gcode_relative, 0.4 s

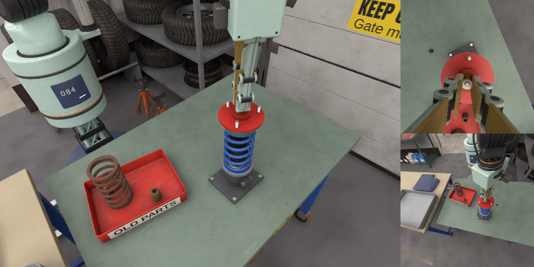R 860 236 328, 0 0 -100, 83 -56 0, 16. Camera 1141 -110 665, -56 43 -71, 66 75 -6

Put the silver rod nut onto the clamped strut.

G91 G1 X-0.7 Y-0.7 Z-0.1 A0.3 B0.1 C-25.4 S27.2
